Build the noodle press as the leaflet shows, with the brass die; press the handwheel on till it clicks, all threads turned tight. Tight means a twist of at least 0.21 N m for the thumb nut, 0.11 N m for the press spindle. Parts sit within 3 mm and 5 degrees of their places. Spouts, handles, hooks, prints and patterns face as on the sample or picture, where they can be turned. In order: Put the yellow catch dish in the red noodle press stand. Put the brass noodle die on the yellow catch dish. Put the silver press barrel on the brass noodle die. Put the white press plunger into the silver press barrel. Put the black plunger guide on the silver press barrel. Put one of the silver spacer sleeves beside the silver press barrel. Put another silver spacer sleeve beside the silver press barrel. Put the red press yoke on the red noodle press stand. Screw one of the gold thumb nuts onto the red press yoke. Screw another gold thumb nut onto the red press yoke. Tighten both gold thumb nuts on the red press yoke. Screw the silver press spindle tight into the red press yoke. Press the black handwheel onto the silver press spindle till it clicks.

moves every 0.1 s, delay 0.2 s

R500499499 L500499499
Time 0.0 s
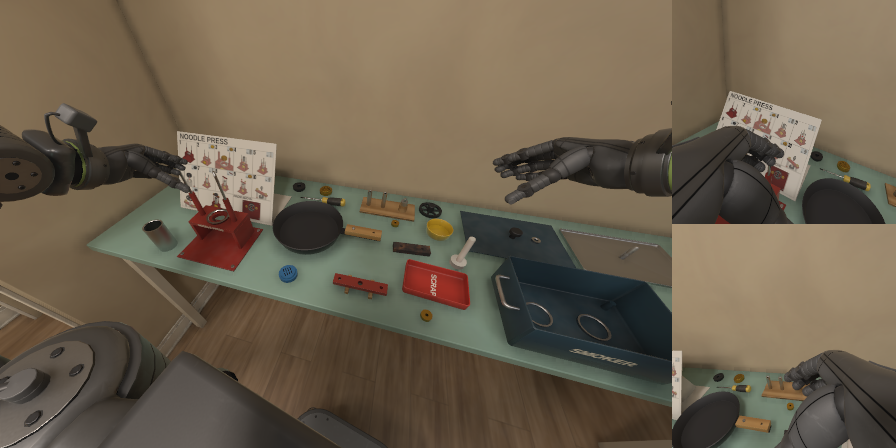C544 R563547322430567524534502594080t513490603i518589604m503590605r489590602l476588586e624554234 L428557342564568535548499412080t513510603i518411604m503411605r489410602l476412586e379547241

hold
Li501500500r500509501l500502501
R500500498 Lm501500500r500536496l502520506
Li502500500m502500500r502553473l505545497
Lr502543457l506551473
Lr502519463l503531461
Ll501509471
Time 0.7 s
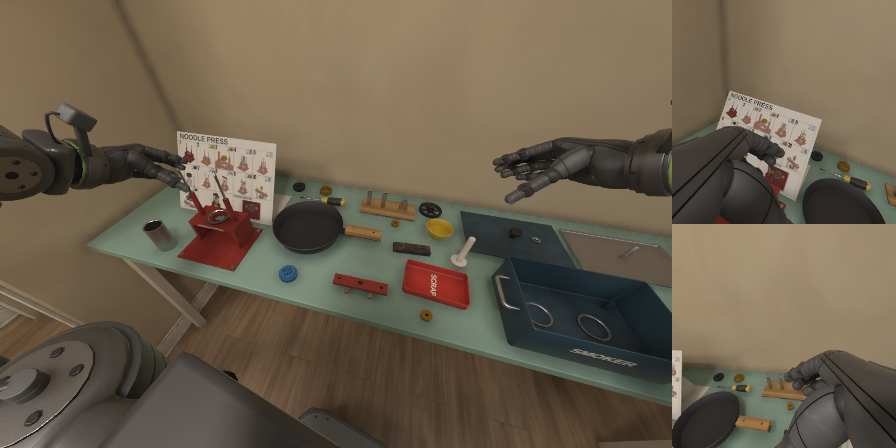C544 R563547322430567524534502594080t513490603i518589604m503590605r489590602l476588586e624554234 L428557342564568535548499412080t513510603i519411604m504411605r489448596l478436591e379547241

Ll500500487
Lr500499496l501500495
hold
Ri501500500r500491501l500498501 Lr500500498
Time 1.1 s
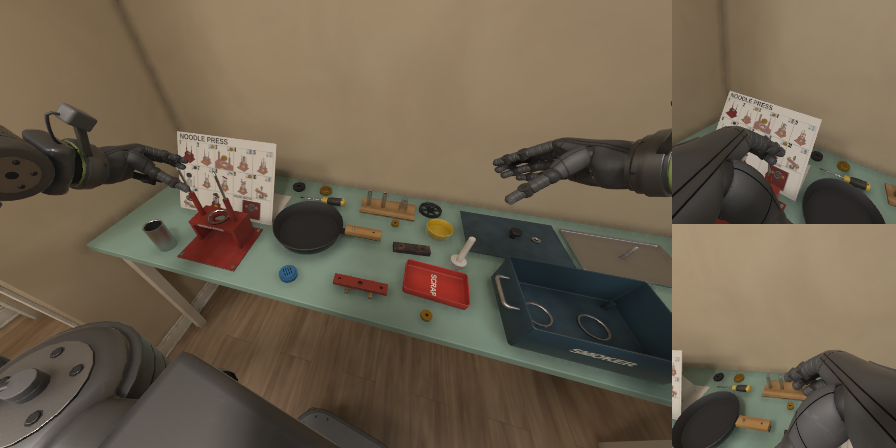C544 R563547322430567524534502594080t513490603i518589604m503590605r489590602l476588586e624554234 L428557342564568535548499412080t513511603i520411604m505411605r491467559l482467553e379547241

Rm501500500r500464495l502480506 Lr500500499
Ri502500500m502500500r502447473l505455497
Rr502458456l506449473
Rr502481463l503469461
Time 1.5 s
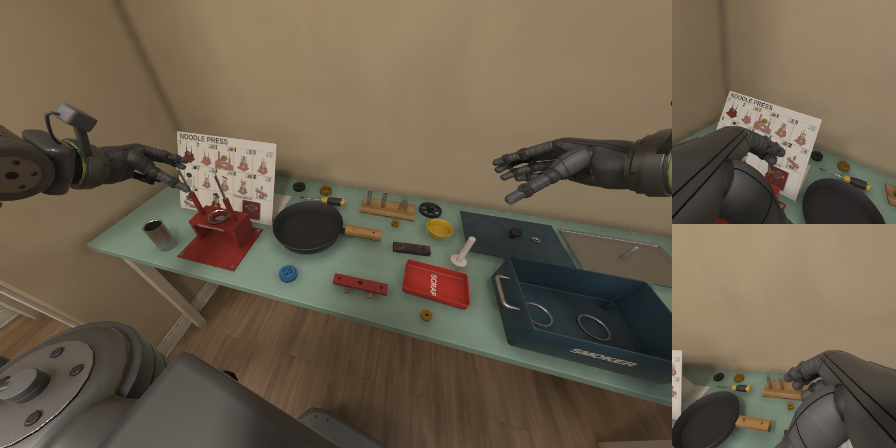C544 R563547322430567524534502594080t513490603i518589604m504590605r489575603l477582589e624554234 L428557342564568535548499412080t513511603i520411604m505411605r491466556l482468550e379547241

Rl501491471
Rl500500487
Rr500501496l501500495
R500498499 L500498498
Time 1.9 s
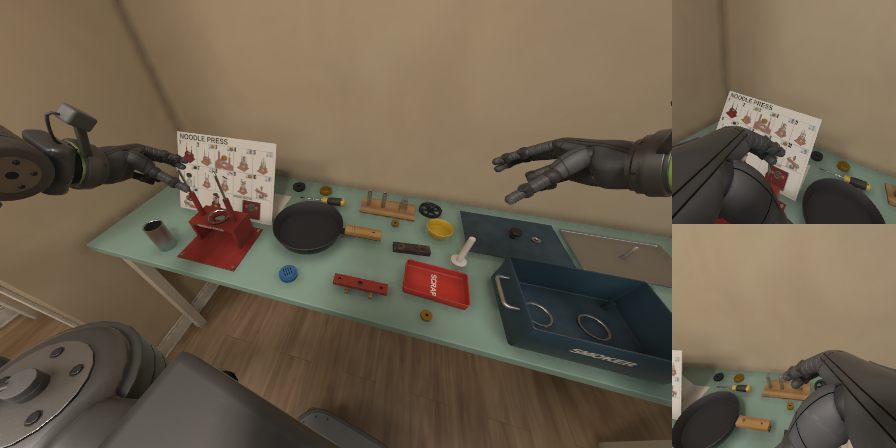C544 R563547322430567524534502594080t513489603i520589604m505590605r491533559l482532555e624554234 L428557342564568535548499412080t513511603i520411604m505411605r491466556l482468550e379547241

R500493499r500500498e500494500 L500494498e500494500
R500487499e500488500 L500487498e500488500
R500480499e500480500 L500480499e500480500
R500474498e500477501 L500474499e500477501
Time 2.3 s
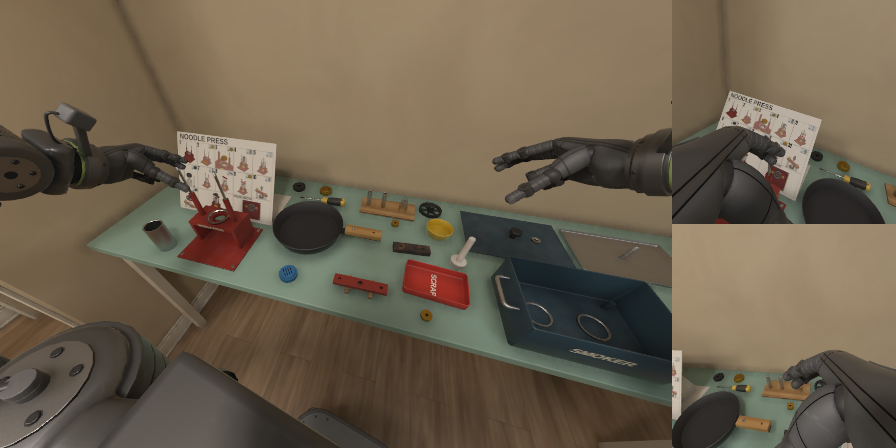C544 R563546322430567524534502594080t513489603i520589604m505590605r491534556l482533550e624554234 L428557342564568535548499412080t513511603i520411604m505411605r491466556l482468550e379547241

R500471498e499475502 L500471499e500476502
R500473498e499477502 L500473499e499477501
R500473499e500475501 L501473498e500476501
R500476499e500476500 L501476498e500477500
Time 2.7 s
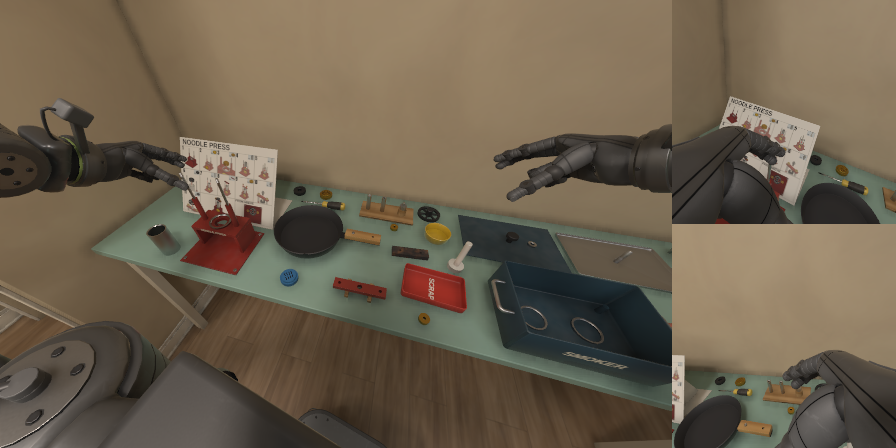C544 R563545322430567524534502594080t513489603i520589604m505590605r492533556l482532550e623553235 L428556342564568535548499413080t513511603i520411604m505411605r491466556l482468550e379546241

R500477499e500477500 L500476498e500478500
R501479498e500479500 L500478499e499478500
R501475498e500476500 L500474499e500475501
R500475499e500476500 L500475499e500475501
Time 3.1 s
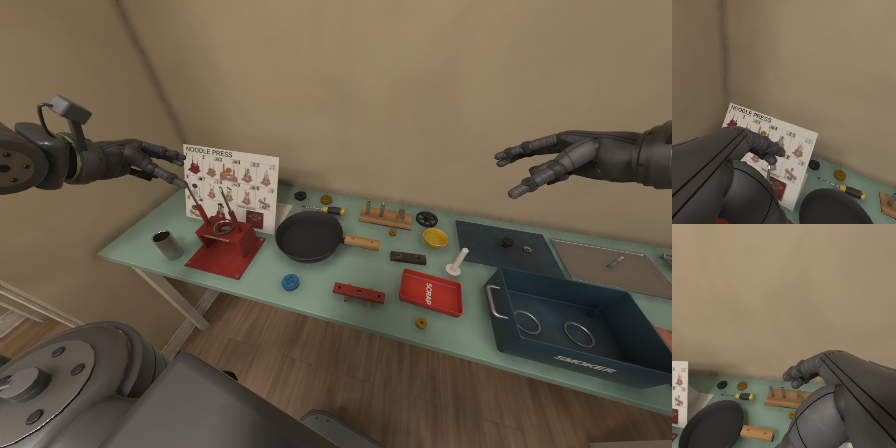C544 R563544322430567524534502594080t513489603i520589604m505590605r492533556l482532550e623553235 L428555342564568535548499412080t513511603i520411604m505411605r491466556l482468550e379546241

R500475499e500476500 L500475498e500476500
R500476499e500476500 L500476498e500476500
R500475498e500475500 L500475498e500474500
R500472498e500472500 L500472499e500472500
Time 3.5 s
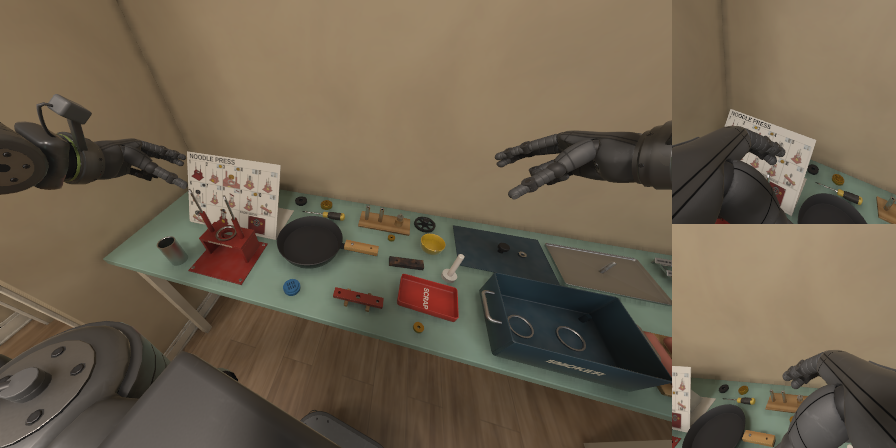C544 R563545322430567524534502594080t513489603i520589604m505590605r492533556l482532550e623553235 L428555342564568535548499412080t513511603i520411604m505411605r491466556l482468550e379546241

R500474498e500474500 L500474499e500474500
R500476498e500477500 L500476499e500477501
R500478499e500479500 L500478498e500479500
R500477499e500478500 L500477498e500478500
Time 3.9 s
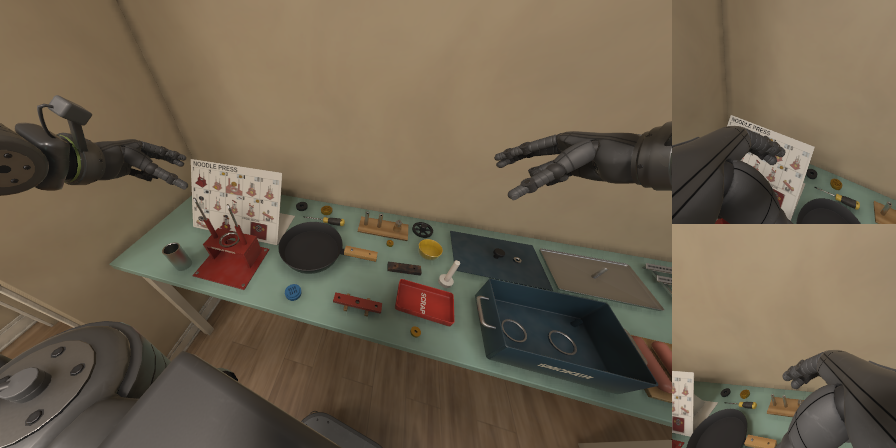C544 R563545322430567524534502594080t513489603i520589604m505590605r492533556l482532550e623553235 L428555342564568535548499412080t513511603i520411604m505411605r491466556l482468550e379546241

R500477499e500477500 L500476498e500477500
R500476498e500477500 L501476498e500476500
R500477498e500477500 L501477499e499477500
R501479498e501477498 L500480499e500475499
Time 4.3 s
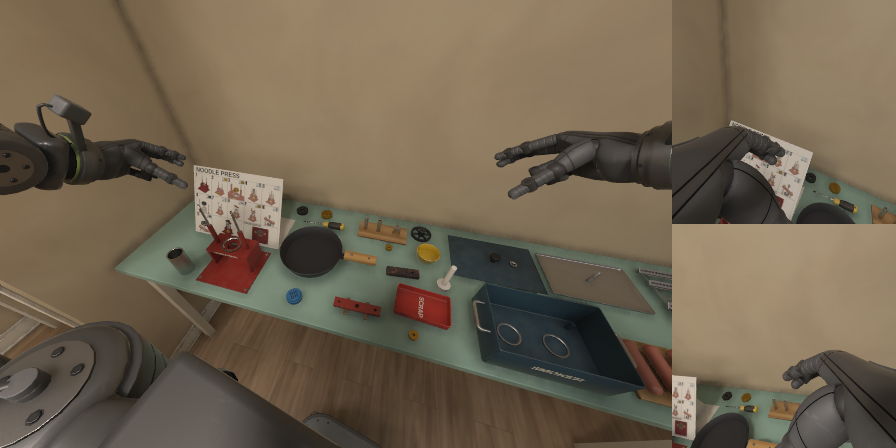C544 R563545322430567524534502594080t513489603i520589604m505590605r492533556l482532550e623553235 L428555342564568535548499412080t513511603i520411604m505411605r491466556l482468550e379546241

R500485499e501482498 L500485499e500480499
hold
R500496498
hold
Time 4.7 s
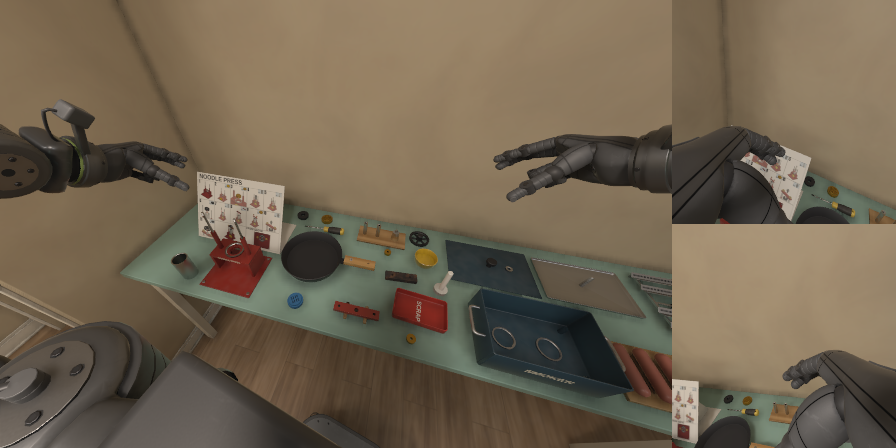C544 R563546322430567524534502594080t513489603i520589604m505590605r492533556l482532550e624554235 L428557342564568535548499412080t513511603i520411604m505411605r491466556l482468550e379547241

hold
B501500500
B506500502
B514499504
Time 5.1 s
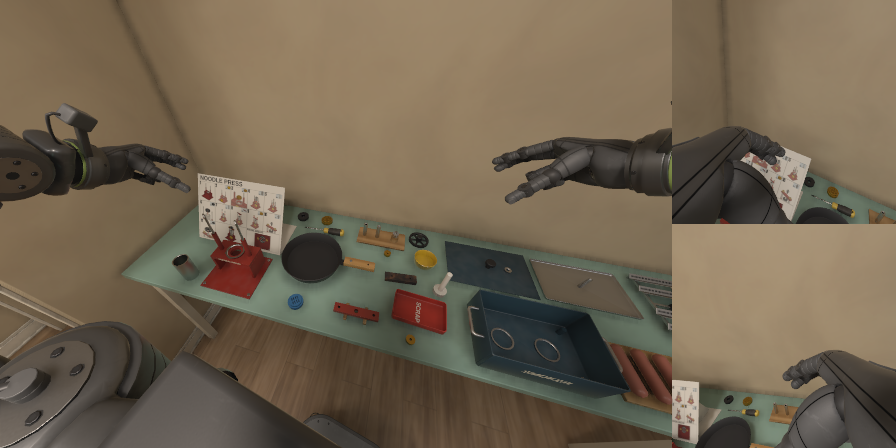C544 R563547322430567524534502594080t513489603i520589604m505590605r492533556l482532550e624554234 L428557343564568535548499412080t513511603i520411604m505411605r491466556l482468550e379547241

B524498507
B533498509
B540497512
R503502505 B546497514
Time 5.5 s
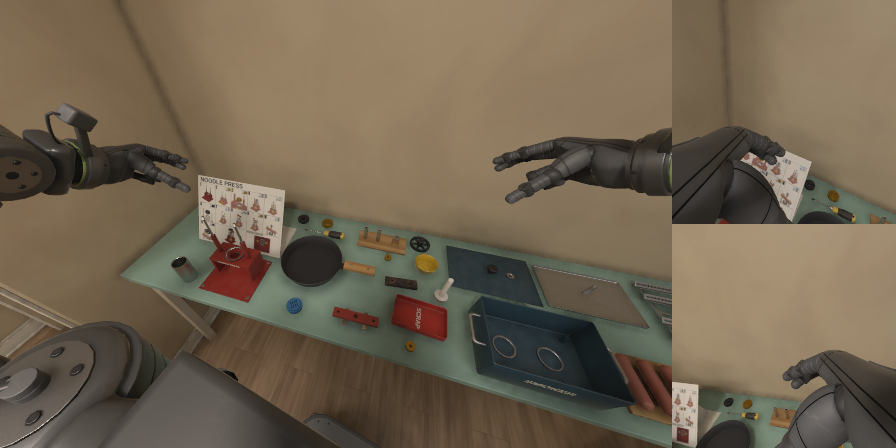C544 R563546322430567524534502594080t513489603i520589604m505590605r492533556l482532550e624554234 L428557343565568535548499412080t513511603i520411604m505411605r491466556l482468550e379547241

B551497515
B554497515
B556497516
B557497517
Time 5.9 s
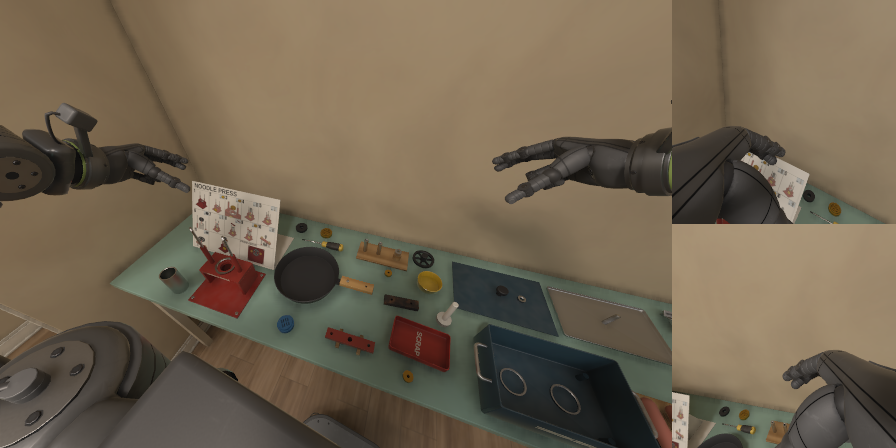C544 R563546322430567524534502594080t513489603i520589604m505590605r492533556l482532550e622554231 L428557343564568535548499412080t513511603i520411604m505411605r491466556l482468550e377547239

L500499499 B557497517
B554497516
B550497514
B544497513
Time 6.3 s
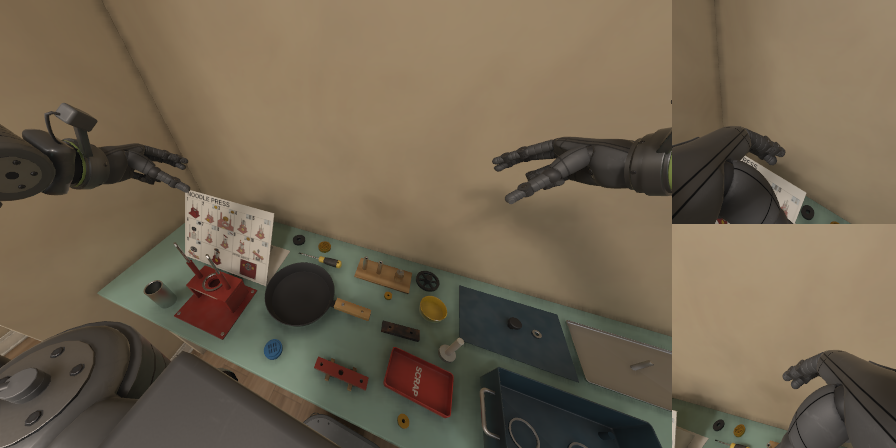C544 R563547322430567524534503594080t513489603i520589604m505590605r492533556l482532550e622554231 L428557342564568535548499412080t513511603i520411604m505411605r491466556l482468550e377547238

B537497511
B530498509
B522499506
B513499504
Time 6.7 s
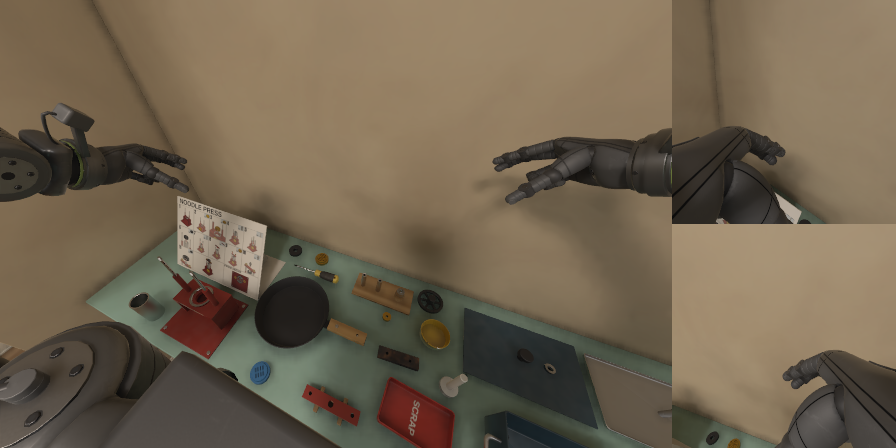C544 R563547321430567524534503594080t513489603i520589604m505590605r492533556l482532550e622554231 L428557342564568534548499412080t513511603i520411604m505411605r491466556l482468550e378547238

hold
hold
hold
hold
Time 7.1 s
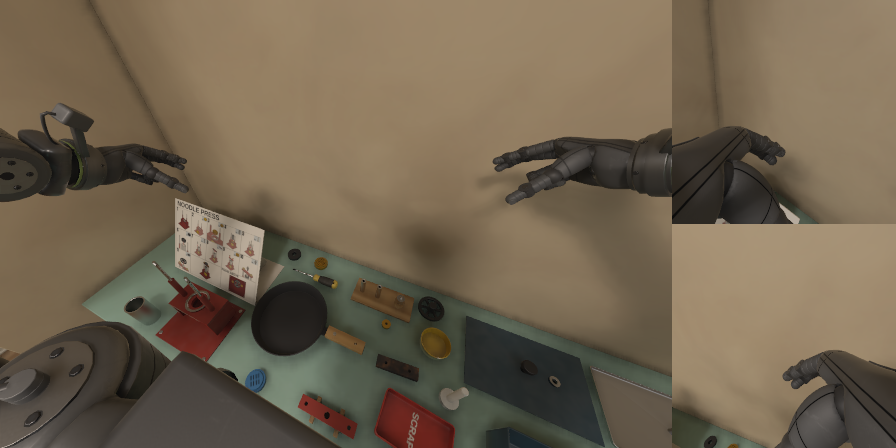C544 R563546321430567524534503594080t513489603i520589604m505590605r492533556l482532550e623554233 L428557342564568534548499412080t513511603i520411604m505411605r491466556l482468550e379547239

hold
hold
hold
hold
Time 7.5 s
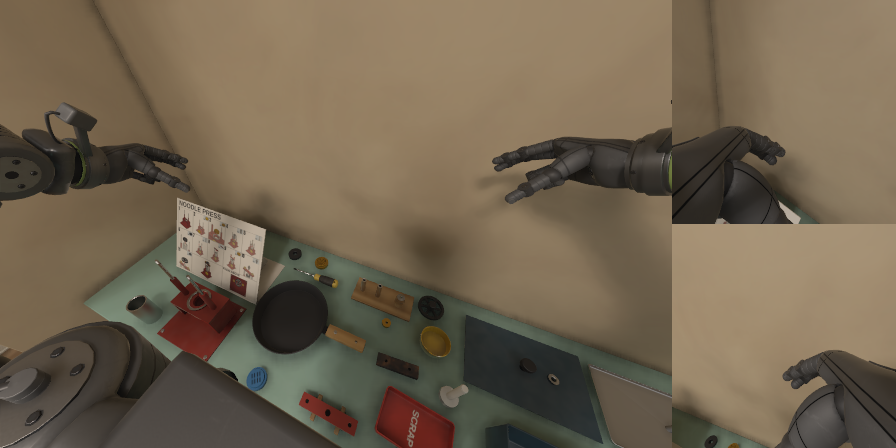C544 R563546322430567524534502594080t513489603i520589604m505590605r492533556l482532550e624554235 L428557343564568535548499412080t513511603i520411604m505411605r491466556l482468550e379547241

hold
hold
hold
hold
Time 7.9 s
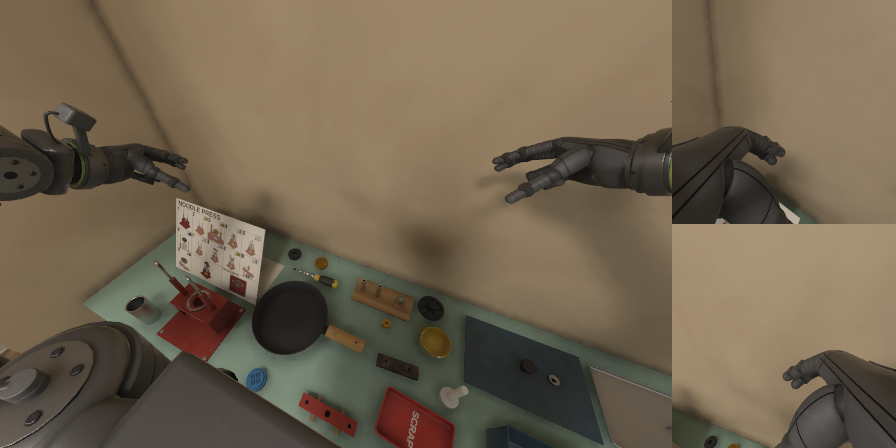C544 R563546322430567524534502594080t513489603i520589604m505590605r492533556l482532550e624554234 L428557342564568535548499412080t513511603i520411604m505411605r491466556l482468550e379547240

L505502503501501500500t500499500i500503501m500501500
L511504508501502501500t500494501i500509501m500507500
L521509517502505503500t500488501i500514501m500512500
L531513526504507504500t500485501i500512500m500512500
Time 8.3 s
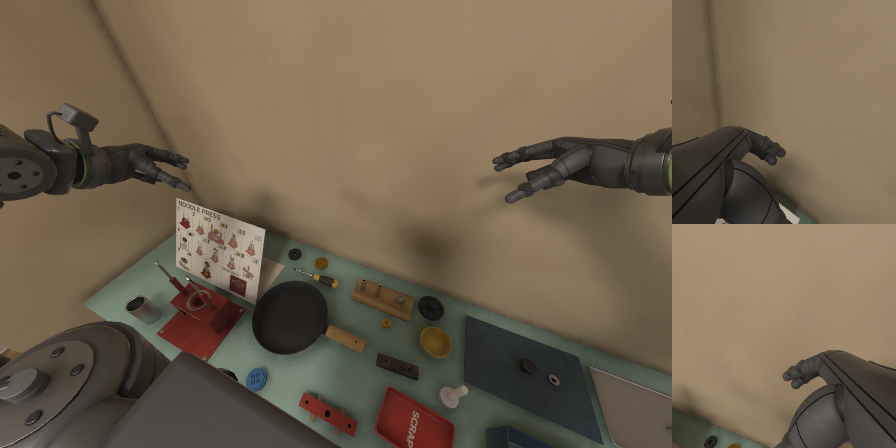C544 R563546322430567524534502594080t513489603i520589604m505590605r492533556l482532550e624554234 L429557343565568535548499412080t513510603i520413605m505411605r491466556l482468550e379547241

L541518533506510505500t500487500i500510500m500512500
L548522537507512506500t500488500i500511500m500512500
L553526535508514507500t500487500i500511500m500512500
L555529531509515508500t500487500i500511500m500512500
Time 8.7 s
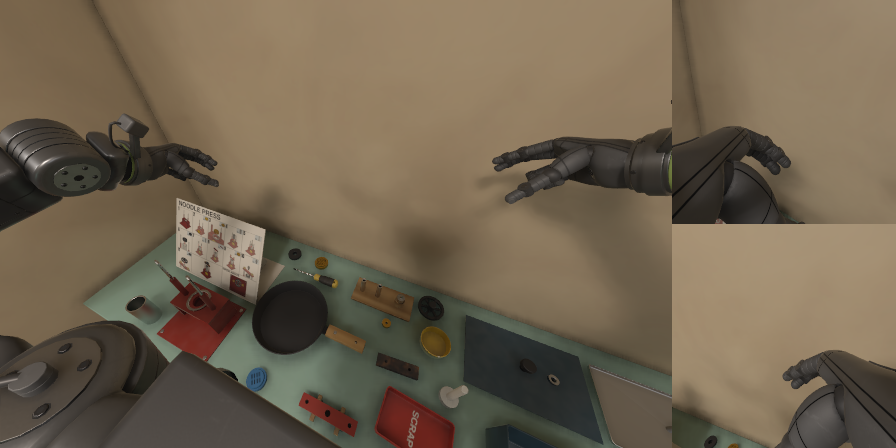C544 R563546322430567524534502594080t513489603i520589604m505590605r492533556l482532550e624554235 L439562352564570532540505409053t513493605i520429606m505427605r491466556l482468550e377546253

L557531523509516509500t500490500i500506500m500512500
L559534516510517509500t500497500i500506500m500505500
L559537508510518509500t500497500m500504500
L559539501510518509500t500495499i500504499m500503499
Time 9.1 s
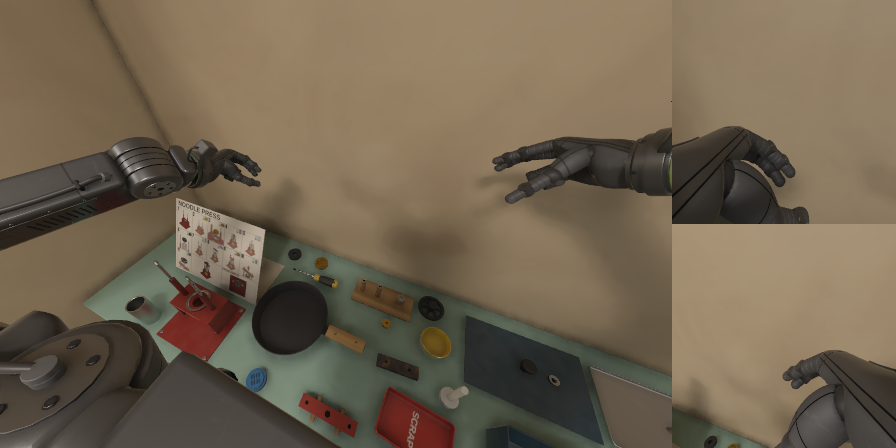C544 R563546322430567524534502594080t513489603i520589604m505590605r492533556l482532550e624554234 L456572362563573528523516404026t513480605i520441606m505442605r491466556l482468550e379548273

L558540494509517509500t501482494i499510497m500510496r500500498l500500498
L557541489509516508500t500497499i500502499m500502499r500500499l500499500
L556542484508515508500t500504501i500498501m500498501l500500501
L554542480508515507500r500500501l500500501
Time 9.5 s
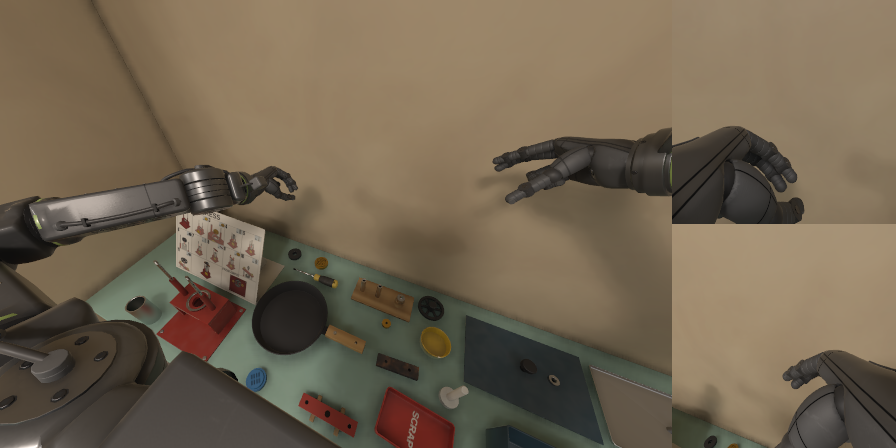C544 R563546322430567524534502594080t513489603i520589604m505590605r492533556l482532550e623554234 L475585363560577523502528404007t513469602i519449604m505449603r491466555l482467549e384553289

L553542477508514507500
L552542475508514507500e530525536
L551542474507513507500
L550542472507513506500
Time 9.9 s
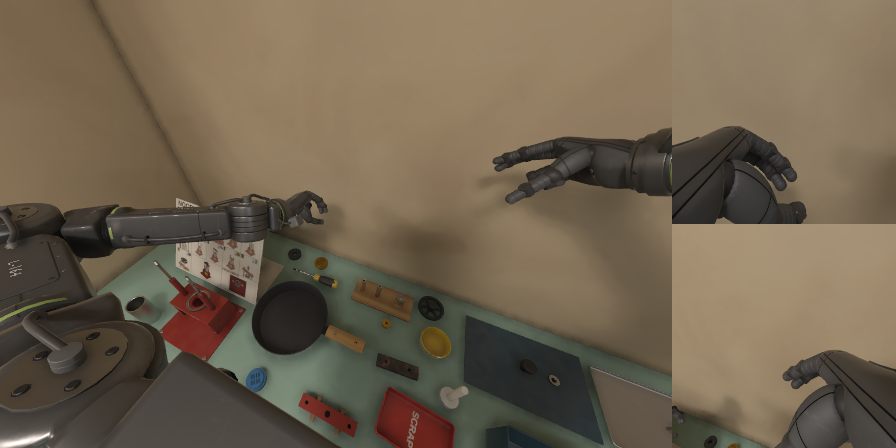C544 R563546322430567524534502594080t513489603i520589604m505590605r492533556l482532550e623554234 L493599357557580521484536408018t513476604i520445605m505445605r492466555l482467550e391560302

L549542471507513506500
L548542470507512506500
L548542469506512506500
L547543469506511506500e544536518
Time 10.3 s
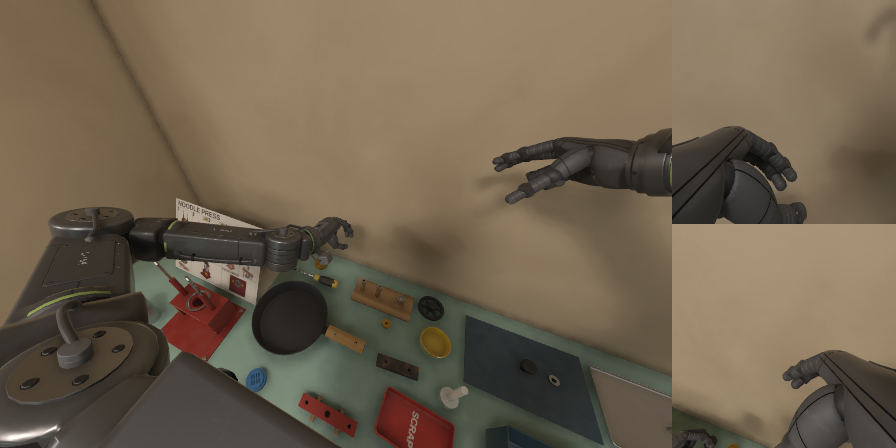C544 R563547322430567524534502594080t513489603i520589604m505590605r492533556l482532550e623554234 L509613348554582519468541415019t513477604i520445605m505445605r492466556l482467550e402569312

L547543468506511506500e546535515
L547543468506511505500e547535511
L546543468506511505500e548534507
L546543468506511505500e549534503
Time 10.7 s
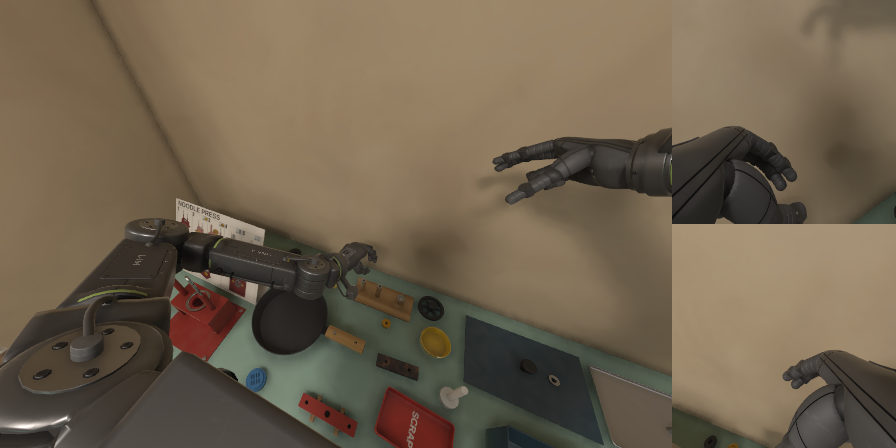C544 R563546322430567524534502594080t513489603i520589604m505590605r492533556l482532550e623554234 L524627339550584518455544422019t513477604i520445605m505445605r492466556l482467550e416581318

L545543468506510505500e549532500
L545543468506510505500
L545544468505510505500
L544545469505510505500
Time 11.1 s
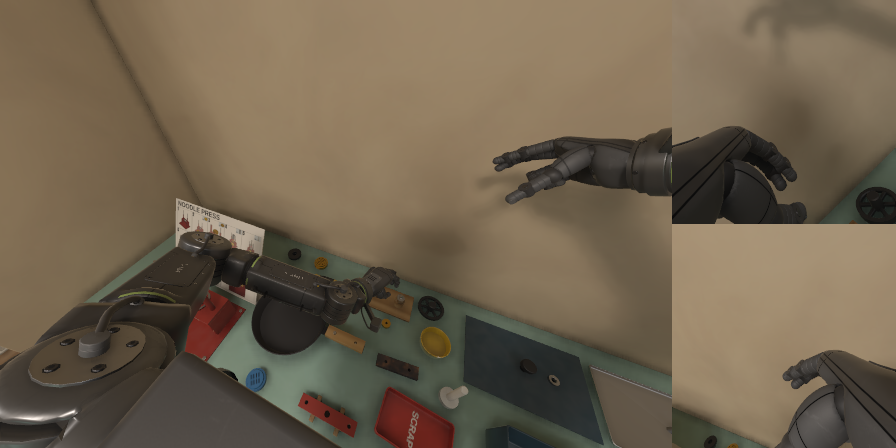C544 R563546321430567524534502594080t513489603i520589604m505590605r492533556l482532550e623554234 L539642329548586518443546432019t513477604i520445605m505445605r492466556l482467550e432592320

L544546469505510506500e551525486
L543547470506511506500e552523484
L542547471506511506500e552521481
L540549473506511506500e551520477
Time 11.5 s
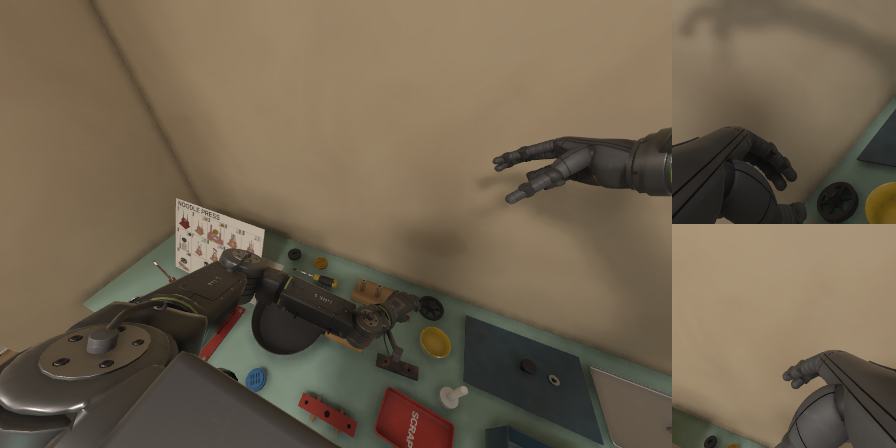C544 R563546321430567524534502594080t513489603i520589604m505590605r492533556l482532550e623554234 L554657319544588518433546441019t513477604i520445605m505445605r492466556l482467550e448603316

L534549477506512506500e546517475
L527547482506511506500e540515475
L516539488505509504500e529512478
L507529494e518509483
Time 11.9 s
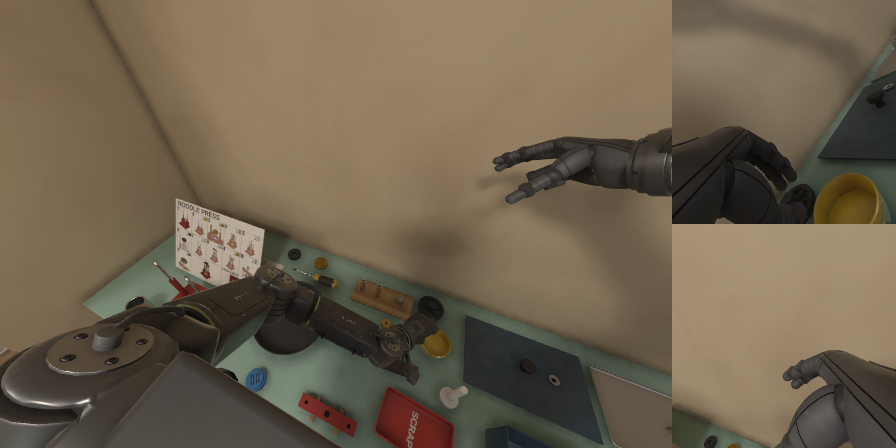C544 R563546321430567524534502594080t513489603i520589604m505590605r492533556l482532550e623554234 L566673310541589519423545454019t513477604i520445605m505445605r492466556l482467550e464609309

L501517498501502501500e509506490
hold
hold
hold
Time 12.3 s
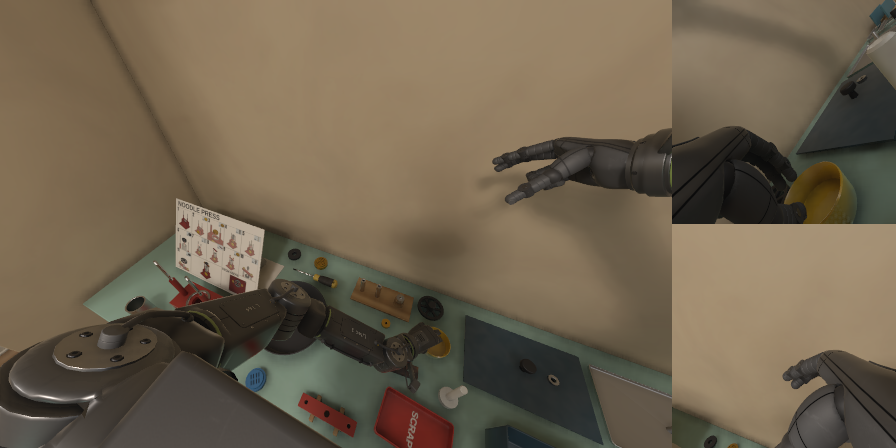C544 R563547322430567524534502594080t513489603i520589604m505590605r492533556l482532550e623554234 L570683309539590520420544460019t513477604i520445605m505445605r492466556l482467550e471613303

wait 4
L498499499
hold
L498499499
hold
hold
L497502500
L496507499
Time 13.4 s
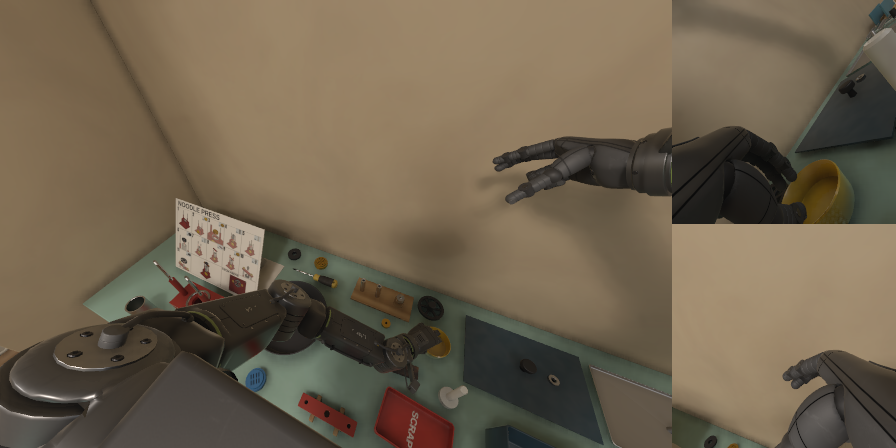C544 R563546321430567524534502594080t513489603i520589604m505590605r492533556l482532550e623554234 L569683308539590519419544460019t513477604i520445605m505445605r492466556l482467550e471613303

L496513499
L497517499
L497519499
L497520499
